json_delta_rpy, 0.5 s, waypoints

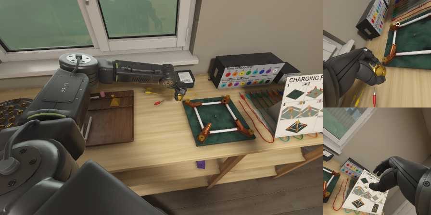R 511 -289 371, 58 27 -77, 70 32 64, 28, tips 13 19 105, 20 59 105, 5 60 105, -8 34 55, -18 33 50. L 614 244 129, -1 0 -100, -99 15 1, 31, tips 13 -17 104, 20 -60 105, 5 -62 105, -8 -35 47, -18 -35 43. Base. Head 32 48. Camera 120 42 630, 57 36 -74, 53 -85 0

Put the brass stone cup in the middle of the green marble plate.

{"right": {"position": {"x": -0.1, "y": -1.0, "z": -0.1}, "rotation": {"roll": 0.0, "pitch": -0.1, "yaw": 0.0}, "thumb": {"thumb_x": 0.1, "thumb_y": 0.0, "thumb_z": 0.0}, "index": {"index_x": 0.0, "index_y": -0.5, "index_z": 0.0}, "ring": {"ring_x": 0.0, "ring_y": 0.0, "ring_z": -0.6}, "little": {"little_x": 0.1, "little_y": 0.1, "little_z": 0.0}}, "left": {"position": {"x": 67.0, "y": -199.6, "z": 28.5}, "rotation": {"roll": 0.0, "pitch": -0.4, "yaw": -11.5}, "grip": 0.20, "thumb": {"thumb_x": 0.6, "thumb_y": -10.6, "thumb_z": -1.9}, "index": {"index_x": -0.5, "index_y": 6.0, "index_z": -1.1}, "middle": {"middle_x": -0.3, "middle_y": 6.2, "middle_z": -2.2}, "ring": {"ring_x": -0.1, "ring_y": 0.8, "ring_z": 0.5}, "little": {"little_x": 0.2, "little_y": -0.1, "little_z": 0.1}}}
